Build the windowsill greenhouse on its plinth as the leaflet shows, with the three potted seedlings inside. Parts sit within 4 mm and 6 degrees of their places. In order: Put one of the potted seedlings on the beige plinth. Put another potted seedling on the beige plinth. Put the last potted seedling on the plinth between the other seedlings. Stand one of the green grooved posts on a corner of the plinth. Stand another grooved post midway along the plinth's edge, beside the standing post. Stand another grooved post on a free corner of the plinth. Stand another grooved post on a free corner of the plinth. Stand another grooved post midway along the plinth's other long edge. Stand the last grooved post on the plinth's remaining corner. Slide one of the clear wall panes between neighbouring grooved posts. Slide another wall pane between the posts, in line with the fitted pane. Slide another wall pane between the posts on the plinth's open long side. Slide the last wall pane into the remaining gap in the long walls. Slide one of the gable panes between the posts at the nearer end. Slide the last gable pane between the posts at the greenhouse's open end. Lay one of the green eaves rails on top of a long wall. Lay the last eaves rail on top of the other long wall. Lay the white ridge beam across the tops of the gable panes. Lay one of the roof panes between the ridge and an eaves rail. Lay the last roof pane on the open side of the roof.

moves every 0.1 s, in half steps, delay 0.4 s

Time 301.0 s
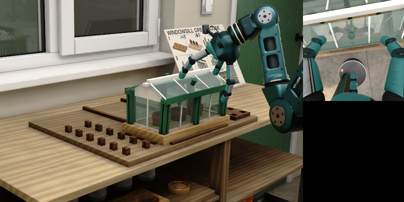C515 R544576593468588534594526521140t500421653i567539652m432539652e593586547

R497520505502496499500
R497510503
R498504501
hold
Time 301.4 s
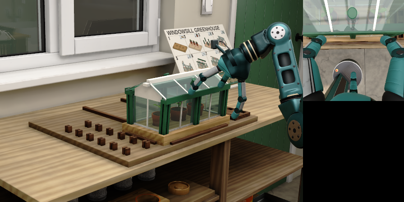C515 R549585589464587534591525532140t500421653i567539652m432539652e600591536

hold
R498498501
R497498503
R495500504
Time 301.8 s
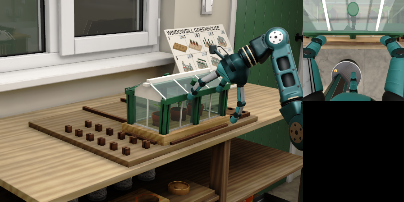C515 R548588590464587534591525534140t500421653i567539652m432539652e601591535

R495500504
R498500504
R498500504
hold
R497500503
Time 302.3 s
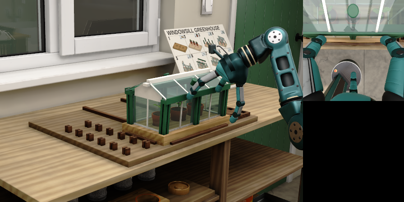C515 R547588590464587534591525534140t500421653i567539652m432539652e600591535

hold
R498500501
R498500501
R497500503
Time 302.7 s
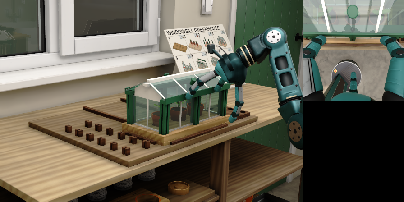C515 R547588591464587534591525534140t500421653i567539652m432539652e600591536

hold
Ri501501500
hold
hold
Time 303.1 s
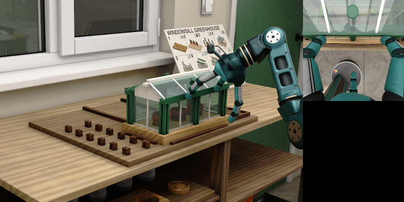C515 R547588591464587534591525533140t500421653i567539652m432539652e600591536

R500500500
hold
hold
hold
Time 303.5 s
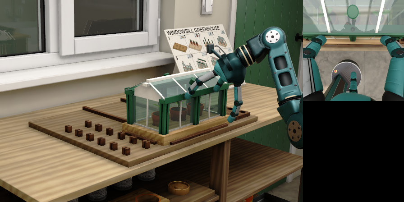C515 R546588591464587534591525533140t500421653i567539652m432539652e600591536

hold
hold
hold
R502500499
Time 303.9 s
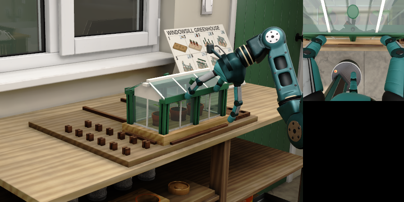C515 R546588591464587534591525533140t500421653i568539652m432539652e600591536

hold
hold
R502500499
hold
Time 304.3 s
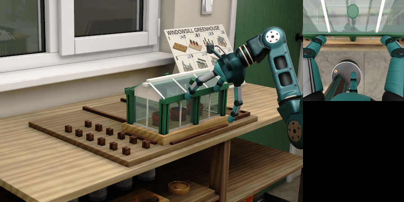C515 R546588591464587534591525533140t500421653i568539652m432539652e600591536

hold
hold
R502500499
hold
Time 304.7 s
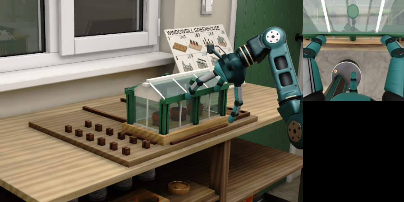C515 R547588591464587534591525534140t500421653i568539652m432539652e600591536

hold
hold
hold
hold
R502500499
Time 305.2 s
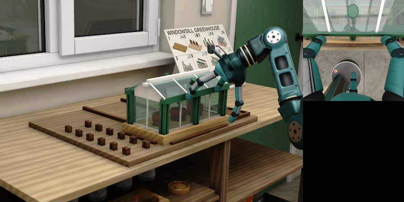C515 R547588591464587534591525534141t500421653i568539652m432539652e600591536

hold
R502500499
hold
R502500499
R502500499
R503500497
R503500497
R503500497
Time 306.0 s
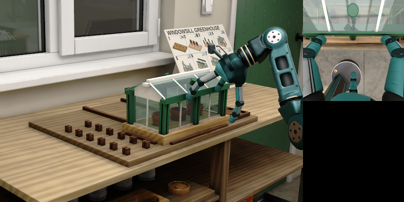C515 R547588591464587534591525534141t500421653i568539652m432539652e600591536

R503500497
hold
hold
hold
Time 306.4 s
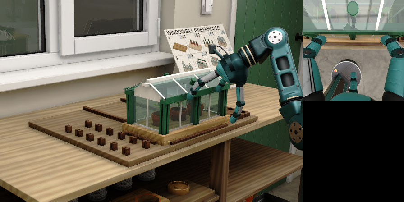C515 R548588590464587534591525534141t500421653i568539652m432539652e601591535

R502486499
R502470499
R489454512500502500500
R475448529
R461448543500504500500
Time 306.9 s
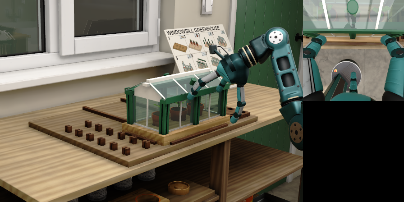C515 R548588590464587534591525534141t500421653i568539652m432539652e601591535

R454452551499506498500
R451456557499508496500
R452460558499508493500
R453462560498510486500
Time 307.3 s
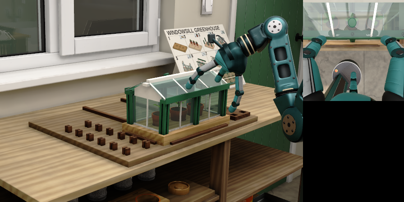C515 R546579592464587535591525533141t500421653i568539652m432539652e597588544

R453462563496512480500
R455466561495514475500
R459472557493514472500
R464480551493512470500
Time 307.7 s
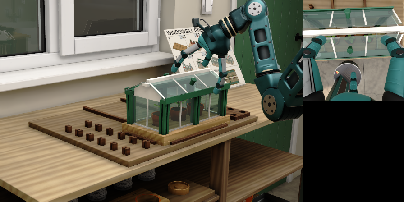C515 R536570605469588535594522528141t500421653i568539652m432539652e586578558

R470488548493510470500
R476498546492510468500
R481508542492510468500
R487522534493510470500
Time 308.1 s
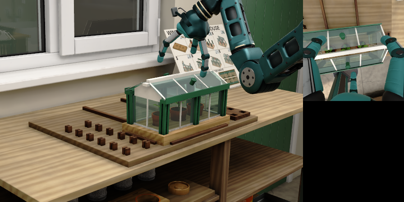C515 R527563618489594533598505517141t500421653i568539652m432539652e572562569

R495534525491508471500
R499534514492506475500
R502526506496504483500
R503520500498504488500
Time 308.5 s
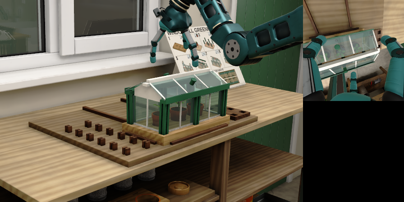C515 R521562628518595525597479509141t500421653i568539652m432539652e560542574

R504514499498502491500
R502512499498502491500
R502512499498502491500
R502512499498502494500
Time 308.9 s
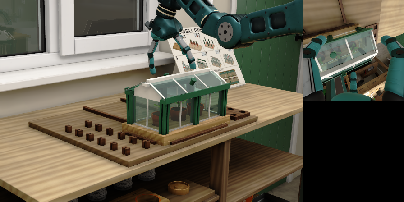C515 R521569631535592519593463506141t500421653i568539652m432539652e557535575

R503512497498502494500
R503510497498502491500
R502510499
R502506499499500496500
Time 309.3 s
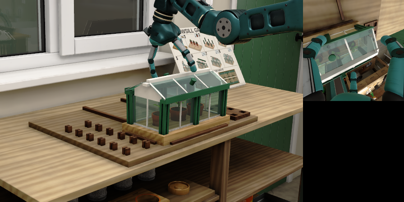C515 R522571630541590516591458505141t500421653i568539652m432539652e556533575

R502502499499500498500
hold
R501500502
hold
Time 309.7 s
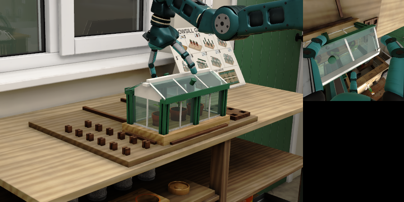C515 R523573630545588515588454505141t500421653i568539652m432539652e555530574

hold
R502500499
R503500497
R503500497
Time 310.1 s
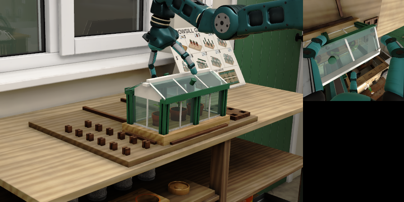C515 R523574630546588514588453505141t500421653i568539652m432539652e554530575

R503500497
R505500496
R505500496
R503500497
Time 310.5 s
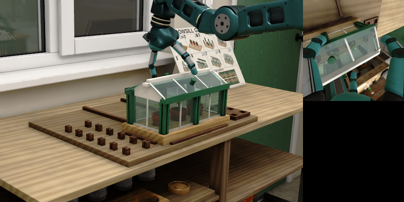C515 R523574630546588514588453505141t500421653i568539652m432539652e555531574

R503500497
hold
R503500497
hold
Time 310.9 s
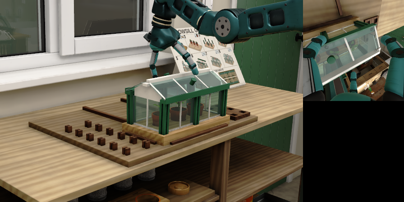C515 R524574629546588514588453505141t500421653i568539652m432539652e555533574

R502500499
R502498499
hold
hold
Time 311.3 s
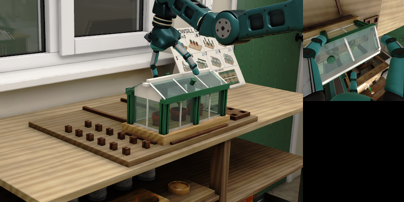C515 R524574629546588514588453505141t500421653i568539652m432539652e555534574

hold
hold
Rt500501500
R502500499
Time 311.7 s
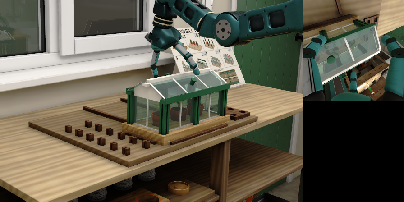C515 R525574628546588514588453505141t500421653i568539652m432539652e555534574

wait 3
R502500499
R503500497
hold
hold
Rt500501500
hold
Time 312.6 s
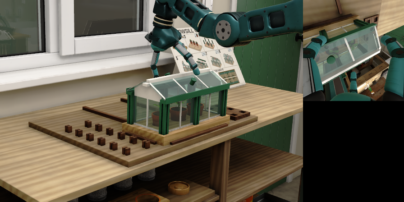C515 R525574628546588514588453505140t500422652i568539652m432539652e555535574

hold
R500498500
hold
R498500501
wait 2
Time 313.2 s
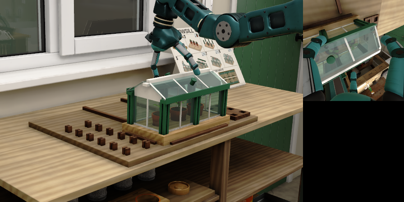C515 R525574628546588514588453505140t500422652i568539652m432539652e556535574

hold
R498498501t500499500
Rt500499500
hold
R498500501
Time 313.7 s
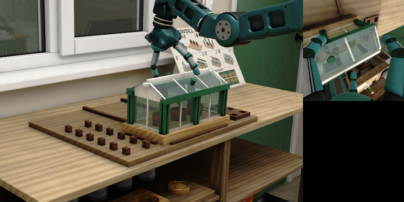C515 R525574628546588514588453505140t500422652i568539652m432539652e555534574

Rt500501500
hold
R498500501
hold
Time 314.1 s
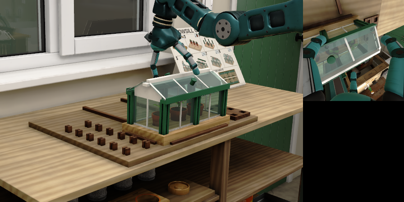C515 R524574628546588514588453505141t500421652i568539652m432539652e555534574

hold
R500500500
hold
hold
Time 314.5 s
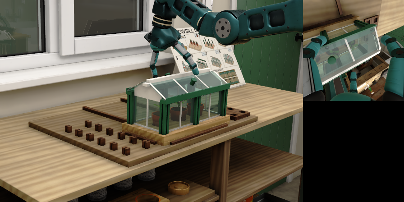C515 R524574629546588514588453505140t500422652i568539652m432539652e555533574

R497490503
R495480507
R495478507502498506500
R497482503506498513500
R502486499507496520500
R505484496508492525500
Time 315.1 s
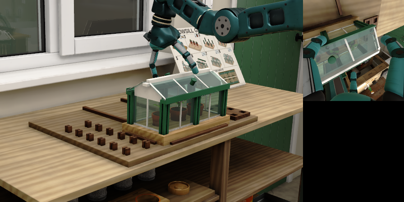C515 R523572629546588514588453505140t500422652i568539652m432539652e555532574

R509482489510490528500
R514480483511490532500
R519482476511490532500
R521484472511490532500
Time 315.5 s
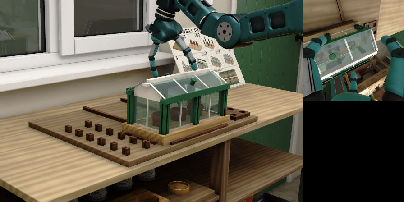C515 R523568630532592520594466507140t500422652i568539652m432539652e558539574

R523488468511490532500
R525490464512490529500
R524490460512488529500
R524488457513488531500
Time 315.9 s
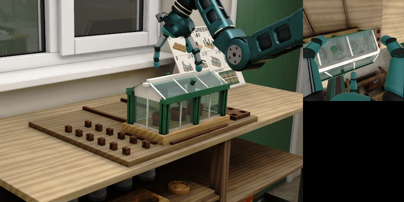C515 R525565626511595529598485511140t500422652i568539652m432539652e564550572

R524486451513488531500
R528484446512486529500
R531480437510486528500
R533476436511486525500
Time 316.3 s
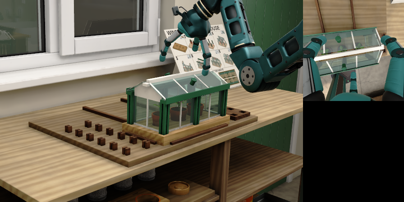C515 R530562617482590539597510521140t500422652i568539652m432539652e577567567

R529478444508488519500
R521482459505492512500
R510490478
hold
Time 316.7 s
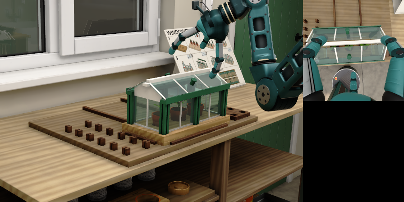C515 R535558605462582543591526531140t500422652i568539652m432539652e584574562

hold
hold
hold
hold
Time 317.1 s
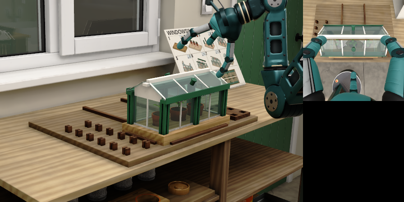C515 R539555598454577544588532536140t500422652i568539652m432539652e590578559

hold
hold
hold
R500500500501500502500
